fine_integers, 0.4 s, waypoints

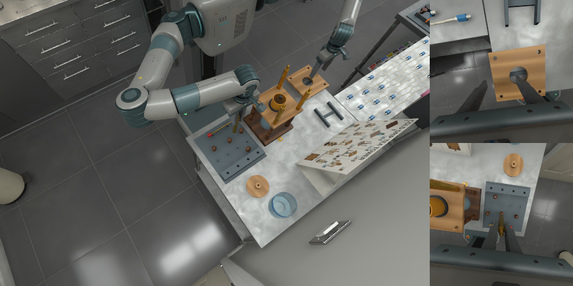R 480 -218 1047, 0 -1 -100, 0 -100 1, 18. L 417 396 872, 0 0 -100, 0 -100 0, 82. Base. Camera 805 -566 1901, -31 23 -92, 56 83 2
47987,-21835,104680,31366,23,53,1793,41660,39616,87240,-31399,-2,8,8195,0,0,0

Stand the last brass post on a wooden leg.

44096,-10705,112339,31410,38,-6,901,41655,39660,87216,-31411,-1,6,8195,-2,-5,1
